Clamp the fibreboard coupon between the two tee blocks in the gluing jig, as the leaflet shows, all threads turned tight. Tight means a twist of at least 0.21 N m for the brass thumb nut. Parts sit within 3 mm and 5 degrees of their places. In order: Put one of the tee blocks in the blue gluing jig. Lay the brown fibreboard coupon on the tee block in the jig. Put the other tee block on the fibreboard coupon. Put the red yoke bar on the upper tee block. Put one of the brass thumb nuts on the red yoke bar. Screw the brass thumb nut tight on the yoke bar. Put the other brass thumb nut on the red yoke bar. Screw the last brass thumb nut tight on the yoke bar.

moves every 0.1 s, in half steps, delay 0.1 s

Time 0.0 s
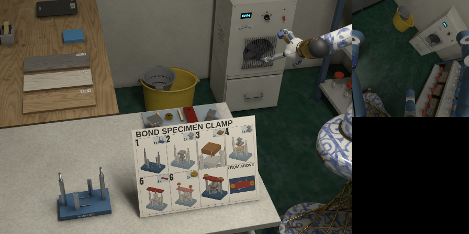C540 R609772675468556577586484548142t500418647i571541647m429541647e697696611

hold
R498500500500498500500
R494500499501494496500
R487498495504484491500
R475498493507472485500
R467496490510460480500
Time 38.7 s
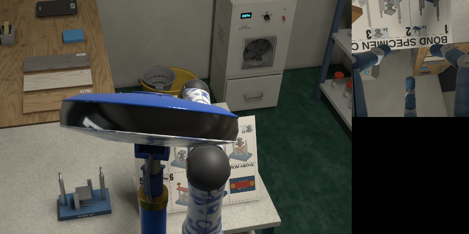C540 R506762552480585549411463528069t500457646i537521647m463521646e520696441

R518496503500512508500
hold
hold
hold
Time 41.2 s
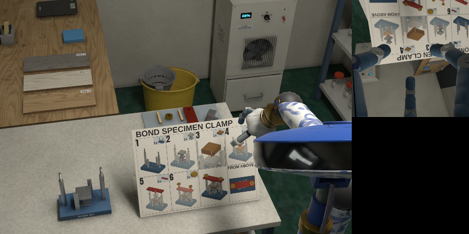C540 R559761537470584546411459518069t500457646i537521647m463521646e589696429

B492484507
B495491504
B498496502
B500497503
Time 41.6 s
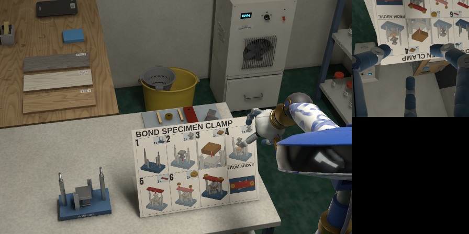C540 R564761536469584545410459516069t500457646i537521647m463521646e597696429

B500493507
B500488512
B501483518
B501478523
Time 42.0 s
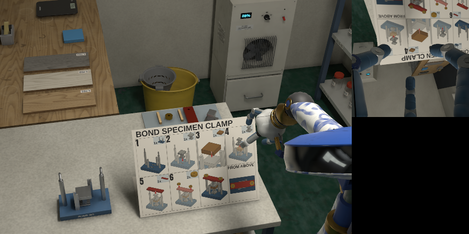C540 R565761537468584545410459514069t500457646i537521647m463521646e600696430

B501473527
B502468532
B502464537
B502460541
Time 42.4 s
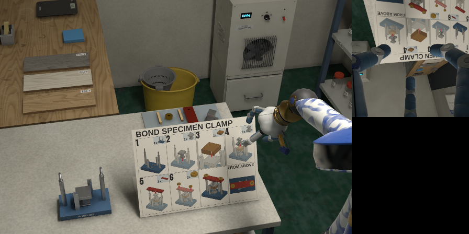C540 R566761539465584542409459506069t500457646i537521647m463521646e609696435

B503456544
B503452548
B503449552
B504446555
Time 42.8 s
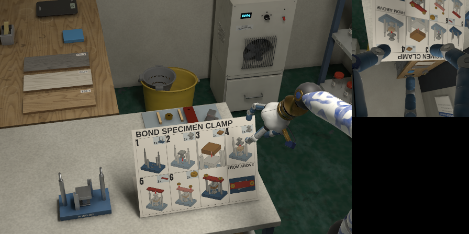C540 R567761544460584537409459494069t500457646i537521647m463521646e624696446

B504443557
B504441559
B505439561
B505438562
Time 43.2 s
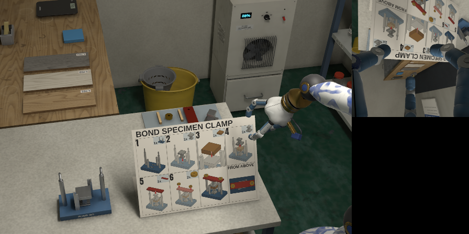C540 R569761549454584529411459479069t500457646i537521647m463521646e640696462

B505437563
B505437564
B505437564
B505437564
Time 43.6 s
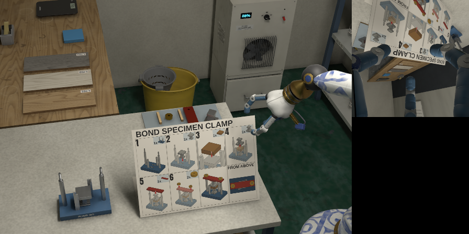C540 R569761555449584520417459463069t500457646i537521647m463521646e656696482

B505438563
B505439562
B504440561
B504442559
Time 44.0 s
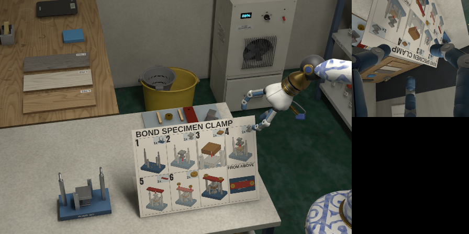C540 R568761561447584511425459449069t500457646i537521647m463521646e667696505

B504444556
B504447553
B503450550
B503454547
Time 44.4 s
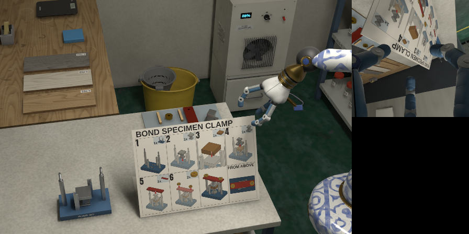C540 R567761567445584502434459437069t500457646i537521647m463521646e673696528

B503457543
B502461539
B502465535
B501470531
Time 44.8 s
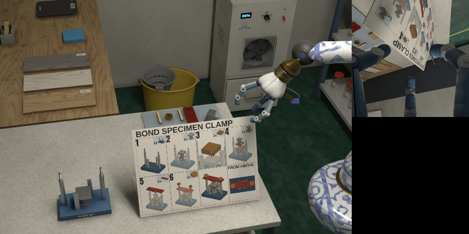C540 R565761570446584495442459430069t500457646i537521647m463521646e675696546

B501475526
B501480521
B501484516
B500489510
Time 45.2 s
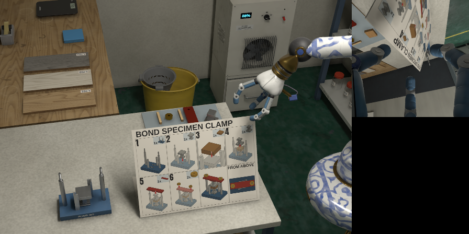C540 R564761572446584491448459426069t500457646i537521647m463521646e676696556

B500494505
hold
hold
hold
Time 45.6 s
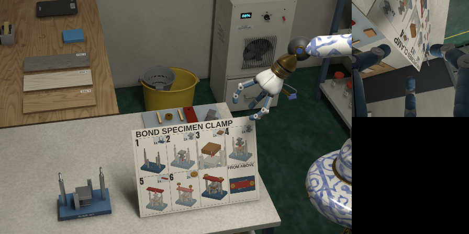C540 R564761573446584491449459425069t500457646i537521647m463521646e676696560

R500500502500502500500
R490498510494510499500
R478498520488520498500
R463496534482530499500
R453494542476540497500
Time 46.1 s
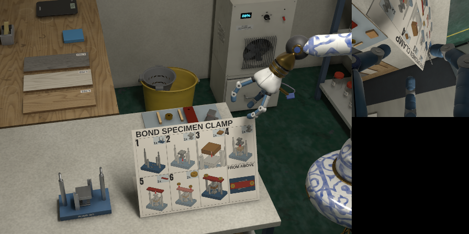C540 R562761575446584491443456430069t500457646i537521647m463521646e673696560

R448494547474546497500
R446494549474546499500
R448494549474546499500
R448494549472548499500
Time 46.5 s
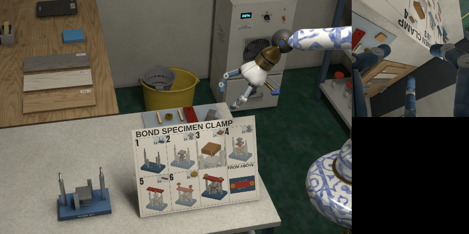C540 R551760584446584493425448460069t500457646i537521647m463521646e661695563

R448494549471548501500
R448496549473546501500
R448496547473546501500
R448498547473546501500
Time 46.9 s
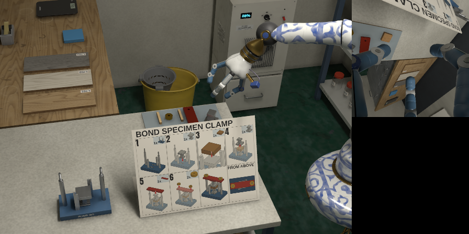C540 R540758594445584495416445499069t500457646i537521647m463521646e650696568

R448502547473546501500
R448506549471546503500
R446512547471546503500
R446520549473546503500
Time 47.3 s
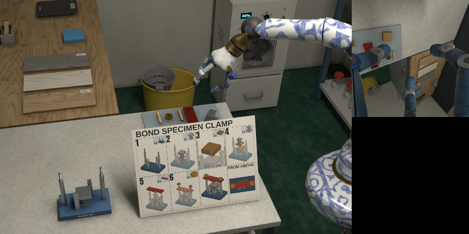C540 R529759604444583497422449537069t500457646i537521647m463521646e638699573

R448532547473546503500
R448544547473546503500
R450564545475544503500
R455582542477538504500
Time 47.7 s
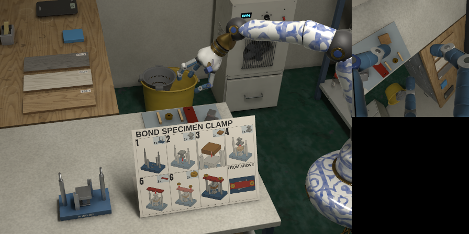C540 R518765614444583500441460570069t500457646i537521647m463521646e625705578

R467594532481530502500
R477602524487522502500
R487606514493512503500
R495610507498506502500
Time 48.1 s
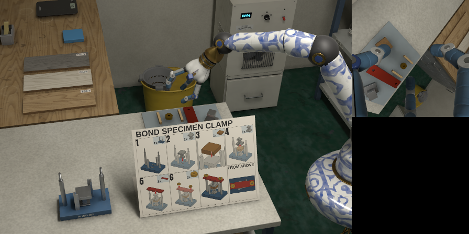C540 R510784621443582501460471587069t500457646i537521647m463521646e615713583

R499610504
R502610500
R502606500
R502600502
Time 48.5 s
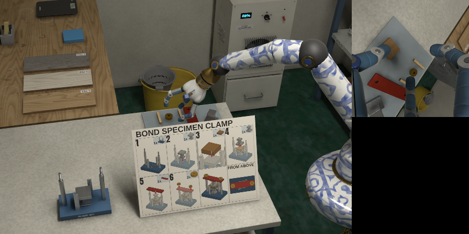C540 R509807622443582502462472588069t500457646i537521647m463521646e609719588

R502580500
R502556500
R502528500500502500500
hold
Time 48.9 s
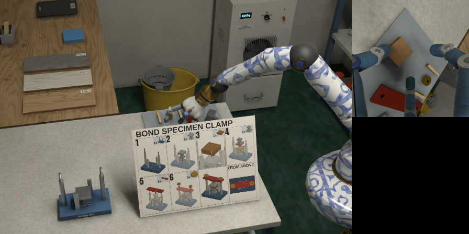C540 R509824622443582502462472588069t500457646i537521647m463521646e605725593

hold
hold
hold
R482512497502494500500
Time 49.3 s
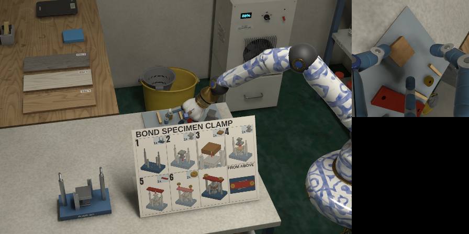C540 R509825622443582502463472588069t500457646i537521647m463521646e605726594

R468526496502490500500
R464540497500490500500
R472542499500494500500
R484538499
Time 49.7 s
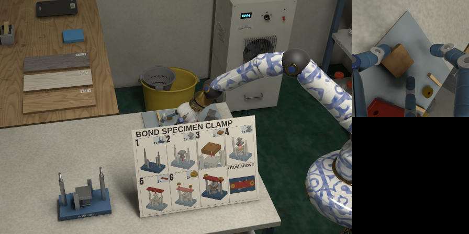C540 R503831621443582499457471586069t500457646i537521647m463521646e601732595

R494530499
R500516500
hold
hold
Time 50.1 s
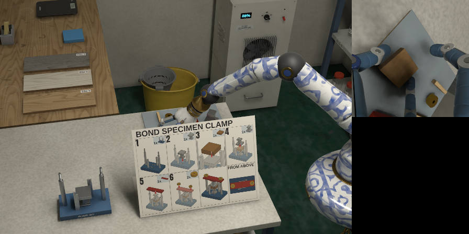C540 R502836621443582499457471586069t500458646i537521647m463521646e598736597

R500502500500498500500t500502500i498499500m502499500
Rt500508500i493496500m507496500
Rt500511500i490494500m510494500
Rt500511500i490494500m510494500
R500498500t500501500i498499500m502498500
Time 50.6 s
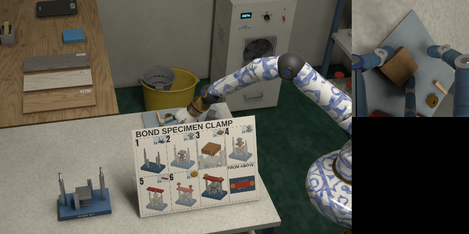C540 R502837621443582498456472585056t500464646i531518647m468519647e598737597

Rt500505498i495497498m508493497
Rt500510496i490494495m514489494
Rt500513496i488493495m515488494
Rt500515496i489494496m516486494
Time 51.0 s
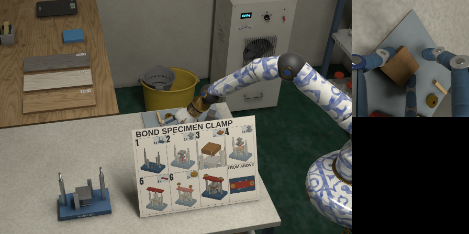C540 R502836621443582498456471585048t500466646i523513645m471520646e598737597

Rt500515496m514484494
Rm512483494
Ri499500500m511482494
hold
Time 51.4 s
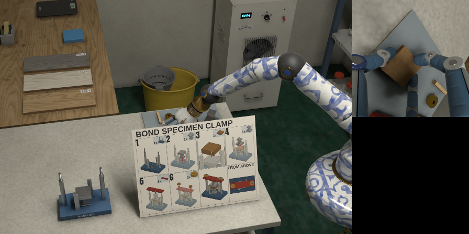C540 R502836621443582498456471585038t500467646i513508641m474521646e598737597

R500496500
R500476500m510481494
R500450500
R500420498
R500400498
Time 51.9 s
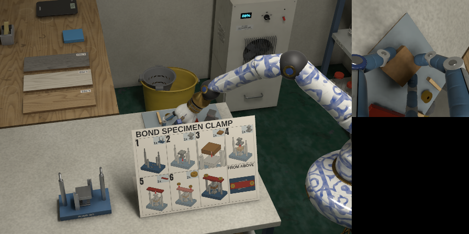C540 R502830621443582498456471585039t500466646i513508641m473520646e599734596

R500390498m511480494
R501388496
R503388494500500500500
R506388489500502500500
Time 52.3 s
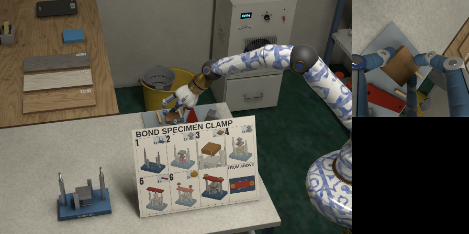C540 R502807621443582499457471585039t500466647i513508641m472519646e604724589

R508390479500504500500
R512392470500504500500
R519398457498506500500
R525406446498510498500
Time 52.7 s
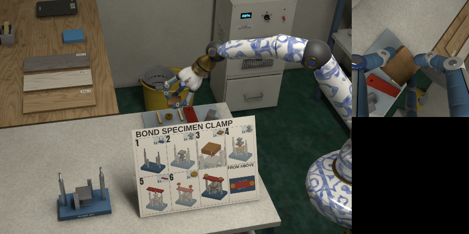C540 R504784616443582501459471586039t500466647i513508641m472519647e611716582

R531418433498512498500m511481493
R536428421500514498500
R539442414500516498500
R543456406498516498500
